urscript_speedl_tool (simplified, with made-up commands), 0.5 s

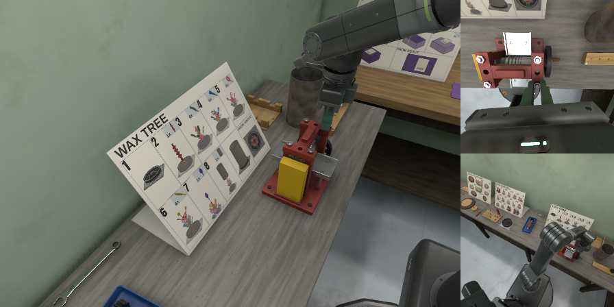R 218 447 560, 0 100 -1, 45 1 89, 12. Camera 626, -3 69 72, 100 5 0

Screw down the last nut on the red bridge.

speedl(in_tool([0.000, -0.001, 0.000, 0.01, -0.01, 0.29]), a=5)
rq_move(192)
